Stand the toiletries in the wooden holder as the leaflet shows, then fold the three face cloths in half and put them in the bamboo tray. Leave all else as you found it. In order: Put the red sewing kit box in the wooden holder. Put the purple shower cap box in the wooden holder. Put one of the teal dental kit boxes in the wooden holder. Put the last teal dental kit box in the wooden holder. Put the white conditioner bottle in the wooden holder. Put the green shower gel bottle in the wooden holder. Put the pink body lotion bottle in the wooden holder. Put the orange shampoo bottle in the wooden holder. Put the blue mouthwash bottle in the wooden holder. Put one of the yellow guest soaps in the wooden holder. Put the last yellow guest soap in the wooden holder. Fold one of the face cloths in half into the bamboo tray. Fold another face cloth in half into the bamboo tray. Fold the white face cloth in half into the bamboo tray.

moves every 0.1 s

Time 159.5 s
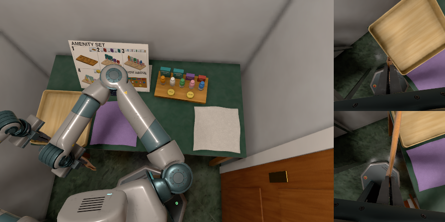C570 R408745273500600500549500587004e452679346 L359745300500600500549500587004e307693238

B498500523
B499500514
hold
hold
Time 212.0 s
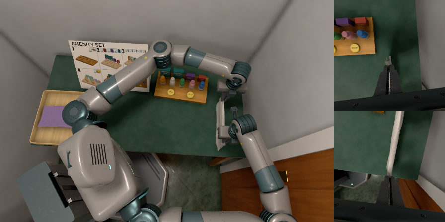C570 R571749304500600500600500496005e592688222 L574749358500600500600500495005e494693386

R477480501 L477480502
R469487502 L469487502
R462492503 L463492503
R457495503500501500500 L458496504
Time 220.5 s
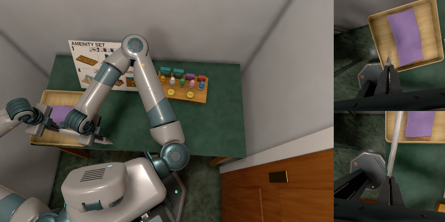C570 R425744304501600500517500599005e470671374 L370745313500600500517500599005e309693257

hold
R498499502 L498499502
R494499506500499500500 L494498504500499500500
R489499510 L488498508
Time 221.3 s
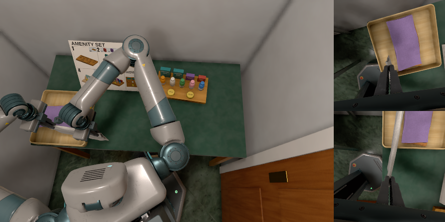C570 R417744309500600499515501599005e471674375 L363744318500600499515501599005e309694256

R466498529501496500500 L465498522501496501500
R464498531501496501500 L462497524501496501500
R463498533501496501500 L461498525501495501500
R463498534501496501500 L462498526
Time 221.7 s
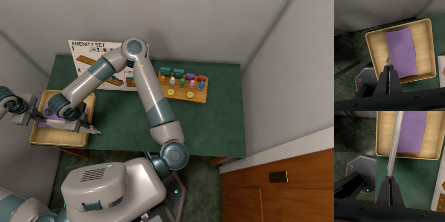C570 R406744319501600500511500599005e469677375 L351744325501600500511500599005e308695254

R464498535501496501500 L463498527500496501500
R466499537501496501500 L465498529500496501500
R468499538500496501500 L467498531500496501500
R471499540 L471498534501497501500
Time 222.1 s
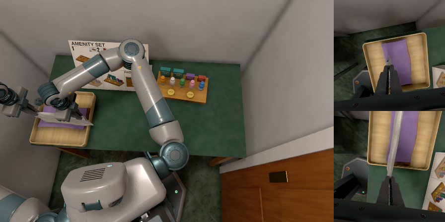C570 R394744330500600500507500600005e467679374 L339744334501600499507501600005e309695257

R475499541501497501500 L474498537501497501500
R480499543 L479499540
R484500544e498503500 L484500542
R488500545 L488500543
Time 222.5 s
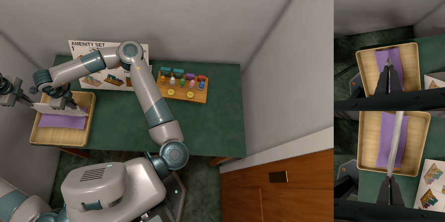C570 R386744344500600500504500600005e466681374 L331744346501600499504501600005e313694266

R492500544 L492500542
R495500540 L494500539
R496502536 L496502535
R497505529 L497505528
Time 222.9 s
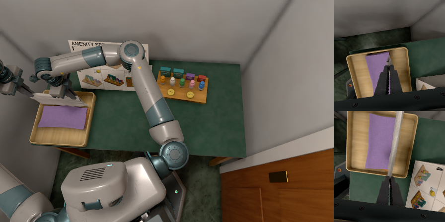C570 R383744357500600500504500600005e467682375 L329744359501600499504501600005e320693276

R498508523 L498508522
R499513515 L498513515
R500518509 L499518510
R500521504 L500521504
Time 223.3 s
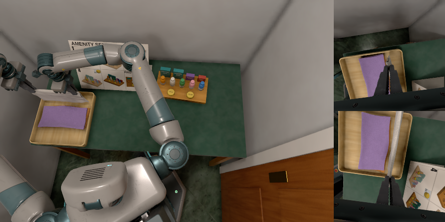C570 R383748363500600500504500600005e467685376 L328748366500600500504500600005e324694282

R500522499 L500522499501500500500
R500520494502499500500 L501520494503500500500
R501518488503499500500 L500518488504499500500
R500515484505499500500 L500514484505499500500
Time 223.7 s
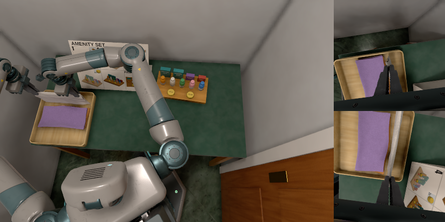C570 R382755363500600502504498600005e466688376 L327755365500600502504498600005e321699279

R500512481506500500500 L500511481506500500500
R500509481506500499500 L501509480506500499500
R501508481506500499500 L500508480506500499500
R501507481506500499500 L500508481506500499500
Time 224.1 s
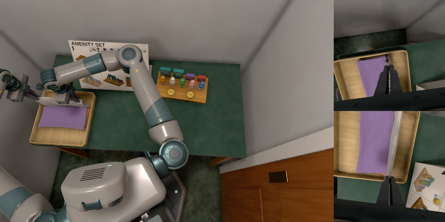C570 R382759357500600508504492600005e464689375 L327759359500600508504492600005e315702269

R501508481507500500500 L500508481506500500500
R501508482507500500500 L501507483507500500500
R501508484507500500500 L501507483507500500500
R501507485507500500500 L501507485507500499500
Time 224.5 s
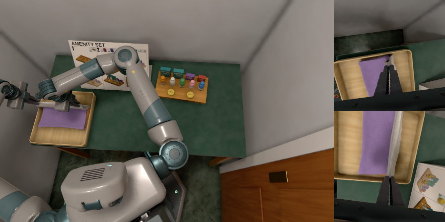C570 R382762351500599515504485599005e460688373 L327762353500599516504485599005e310705260

R501507486507500500500 L500507486507500499500
R501507487507500499500 L500507487507500499500
R501507487507500499500 L501507488507500500500e492507478
R501507488507500499500 L501507488506500500500e492506476
